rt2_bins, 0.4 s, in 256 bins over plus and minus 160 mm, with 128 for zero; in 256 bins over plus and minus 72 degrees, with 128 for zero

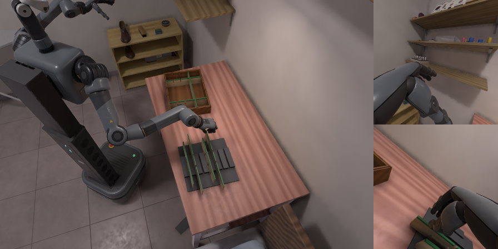R 240 -722 117, 4 -6 -100, 65 -76 7, 13, tips 16 32 124, 25 61 125, 6 62 124, -13 40 67. L 556 65 498, 40 -74 -54, -90 -21 -38, 96, tips 17 13 122, 29 -106 123, 6 -107 125, -18 -107 121. Base. Camera -440 -927 1187, 51 26 -82, 43 -90 -2

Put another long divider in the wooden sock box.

0 69 82 129 128 129 129 219 128 128 128 128 128 128 128 128 128 128 128 128 128 128 128 128 128 128 0 128 128 128 128 128 128 128 128 128 128 128 128 128 128 128
